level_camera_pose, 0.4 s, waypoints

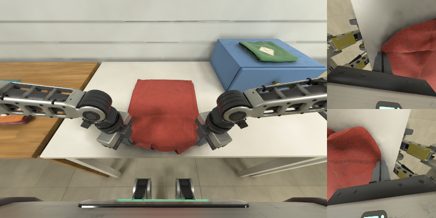R 142 411 162, -13 99 -5, 31 0 -95, 2. L -136 410 162, 13 99 -4, 31 0 95, 2. Base. Head 0 52. Camera 1214, 0 78 62, 100 0 0
R536603291487599495531500405002 L466602291513599496531500595002 B500500500 E500500

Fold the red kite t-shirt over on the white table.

R536603287487599495531500405000 L466602287513599495531500595000
